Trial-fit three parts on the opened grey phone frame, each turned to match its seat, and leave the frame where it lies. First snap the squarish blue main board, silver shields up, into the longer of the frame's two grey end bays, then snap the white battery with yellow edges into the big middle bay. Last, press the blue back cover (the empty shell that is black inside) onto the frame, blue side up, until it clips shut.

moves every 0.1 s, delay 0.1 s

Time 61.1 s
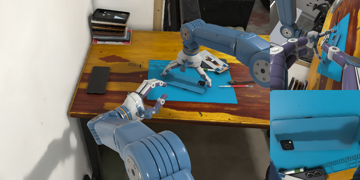C545 R550687447500600500409500541126t500405632i512593634m488592634e593610376 L520656401577500564524593471029t500524646i512478647m488478646e512606305

Rm500502499
hold
Rt500513509i500488508m500488509
hold
Rt500512509i500489508
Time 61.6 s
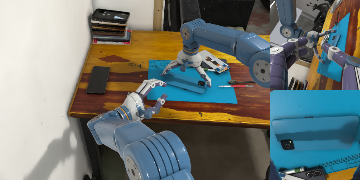C545 R550687447501600500409501541126t500411636i512589638m488588638e593610376 L520656401577500564524593471029t500524646i512478647m488478646e512606305

Rt500510507i500488507m500493504
Rt500504503i500495503m500493504
R506502491t500505503i500494504m500493504
R506506491t500502501i500499501m500498501
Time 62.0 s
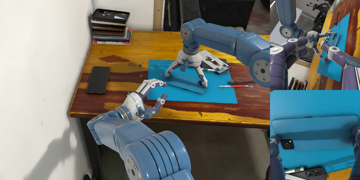C545 R550687447500600500409500541126t500420643i512579644m488579644e593610376 L520656401577500564524593471029t500524646i512478647m488478646e512606305

R505509491t500510503i500491503m500492503
R505511491499500500500t500520507i500483506m500483506
R506514491t500527508i500478507m500478507
R506515492
